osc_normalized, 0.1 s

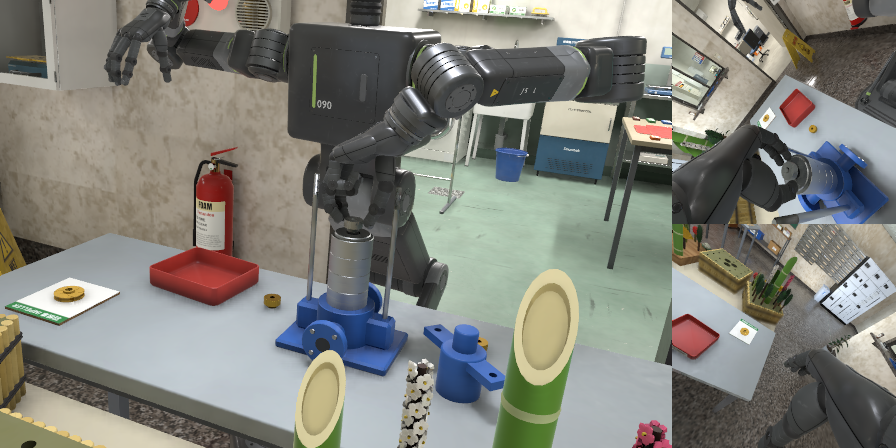R 291 -339 323, 0 0 -100, 100 0 0, 96, tips 15 -12 123, 21 106 124, 4 106 125, -13 107 122, -28 104 102. L 462 249 203, 15 0 -99, 2 100 1, 28, tips 15 -25 124, 24 -68 125, 6 -69 126, -10 -40 66, -22 -39 60. Base. Camera 1181 615 455, -83 -46 -31, -50 86 7

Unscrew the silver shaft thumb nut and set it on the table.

[0.002, -0.001, -0.001, 0.000, 0.000, 0.000, -1.00, 0.000, 0.000, 0.000, 0.000, 0.000, 0.000, 0.000, 0.000, 0.000, 0.000, 0.000, 0.000, 0.000, 0.000, 0.000, 0.000, 0.001, -0.005, 0.003, 0.000, -0.324, 0.41, 0.000, 0.000, 0.000, 0.000, 0.000, 0.000, 0.000, 0.000, 0.000, 0.000, 0.000, 0.000, 0.000, 0.000, 0.000, 0.000, 0.000, 0.000]
